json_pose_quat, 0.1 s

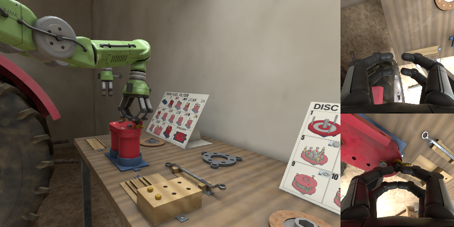R 481 -52 975, -12 -7 -99, 53 -85 0, 11, tips 18 -14 131, 18 13 131, -18 6 130, -18 -6 130. L 529 458 1032, 0 0 -100, -24 -97 0, 15, tips 19 15 131, 18 -16 131, -18 -15 131, -18 16 131. Base. Camera 195 -734 1109, 54 83 -14, 84 -54 2
{"right": {"position": [0.481, -0.052, 0.975], "rotation": [0.019, 0.958, 0.276, -0.067], "gripper": 0.011, "thumb": [0.018, -0.014, 0.131], "index": [0.018, 0.013, 0.131], "middle": [-0.018, 0.006, 0.130], "ring": [-0.018, -0.006, 0.130]}, "left": {"position": [0.529, 0.458, 1.032], "rotation": [0.002, 0.993, -0.119, -0.002], "gripper": 0.015, "thumb": [0.019, 0.015, 0.131], "index": [0.018, -0.016, 0.131], "middle": [-0.018, -0.015, 0.131], "ring": [-0.018, 0.016, 0.131]}, "base": [0.000, 0.000, 0.000]}

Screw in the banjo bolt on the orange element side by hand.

{"right": {"position": [0.479, -0.045, 0.974], "rotation": [0.006, 0.994, 0.080, -0.070], "gripper": 0.000, "thumb": [0.018, -0.007, 0.127], "index": [0.018, 0.001, 0.124], "middle": [-0.018, -0.002, 0.125], "ring": [-0.018, 0.002, 0.125]}, "left": {"thumb": [0.019, 0.016, 0.131]}}
